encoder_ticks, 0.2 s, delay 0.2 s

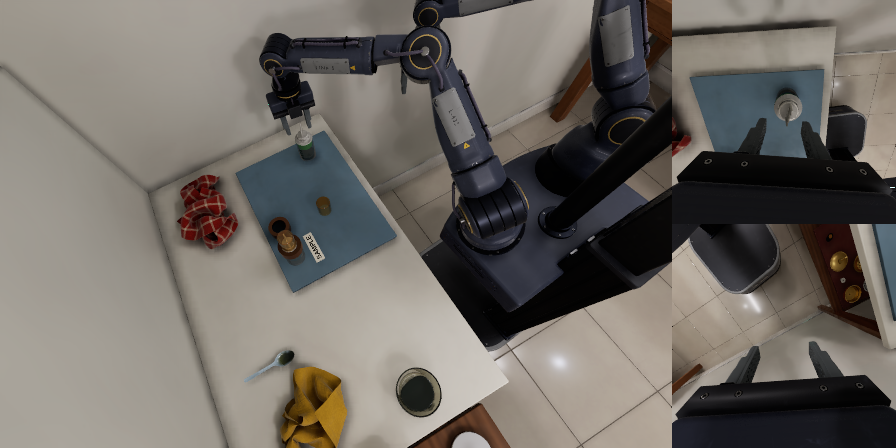R joints -35 46 2 75 -18 73 74, 471 59 959, -1 0 -100, 49 87 -1, 70. L joints -16 60 -85 59 48 87 121, 563 405 955, 0 0 -100, -23 -97 0, 50. Torso joints 458. Base. Camera -77 616 1667, 41 -17 -90, -54 -83 -9
1646,2573,2073,2899,1841,2878,2890,70,1864,2730,1080,2721,2590,3036,3428,50,458,0,0,2048

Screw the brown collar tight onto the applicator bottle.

1622,2723,2046,2698,1982,2888,3198,70,1899,2694,1042,2790,2586,3021,3457,76,458,0,0,2048
